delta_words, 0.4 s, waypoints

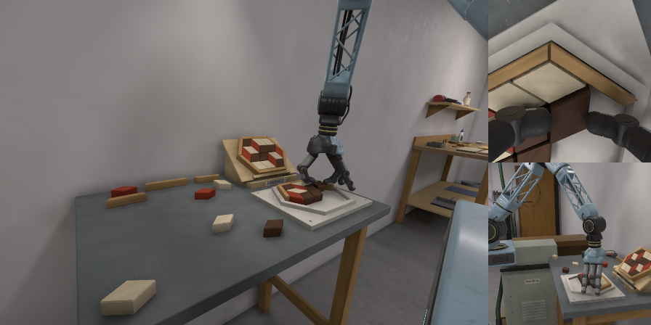R 283 248 753, 0 100 2, 99 0 11, 30, tips 0 -28 158, 30 102 172, 0 25 160, -30 107 171. Base. Camera 295, 2 24 97, 100 -7 0

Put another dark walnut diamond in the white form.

R left 3 down 2 away 1 tipaway 0 close 15t500502499i500505498m500498499r500506496
